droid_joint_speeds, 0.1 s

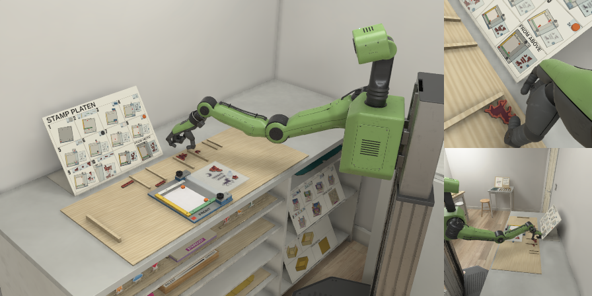R joints 60 -1 46 -69 -2, 763 -137 41, 0 -1 -100, 100 5 0, 26, tips 17 18 107, 16 75 108, 6 43 74, -10 40 66. Torso joints 586. Base. Camera 84 1562 1067, 25 -84 -49, -96 -29 2

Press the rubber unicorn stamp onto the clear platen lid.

[-0.06, -0.04, -0.07, 0.13, 0.00, 0.73, 0.000, 0.000, 0.000, 0.000, 0.000, 0.000, 0.000, 0.000, 0.000, 0.000, 0.000, 0.000, 0.000, 0.000, 0.000, 0.00]
